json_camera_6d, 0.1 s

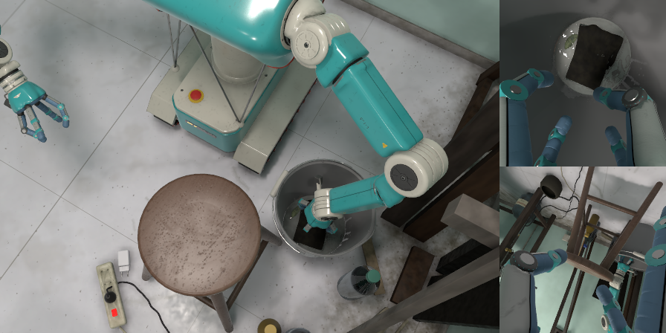R -477 -87 1191, 53 78 33, 84 -55 -4, 50, tips 0 -31 123, 94 0 110, 0 32 123, -92 0 112. L 189 148 1402, -2 26 97, 66 -72 21, 38, tips 0 24 123, 48 0 123, 0 -27 125, -48 0 123. Camera 1586, 0 -32 -95
{"right": {"position": [-0.477, -0.087, 1.191], "rotation": [-0.149, -0.296, 0.943, 0.837, -0.545, -0.038], "gripper": 0.050, "thumb": [0.000, -0.031, 0.123], "index": [0.094, 0.000, 0.110], "middle": [0.000, 0.032, 0.123], "ring": [-0.092, 0.000, 0.112]}, "left": {"position": [0.189, 0.148, 1.402], "rotation": [-0.750, -0.642, 0.158, 0.661, -0.721, 0.206], "gripper": 0.038, "thumb": [0.000, 0.024, 0.123], "index": [0.048, 0.000, 0.123], "middle": [0.000, -0.027, 0.125], "ring": [-0.048, 0.000, 0.123]}}

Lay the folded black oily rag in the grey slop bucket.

{"right": {"position": [-0.477, -0.087, 1.191], "rotation": [-0.149, -0.296, 0.943, 0.838, -0.545, -0.039], "gripper": 0.050, "thumb": [0.000, -0.031, 0.123], "index": [0.097, 0.000, 0.108], "middle": [0.000, 0.032, 0.123], "ring": [-0.095, 0.000, 0.109]}, "left": {"position": [0.199, 0.127, 1.345], "rotation": [-0.752, -0.654, 0.087, 0.660, -0.744, 0.108], "gripper": 0.041, "thumb": [0.000, 0.024, 0.123], "index": [0.049, 0.000, 0.123], "middle": [0.000, -0.029, 0.124], "ring": [-0.048, 0.000, 0.123]}}
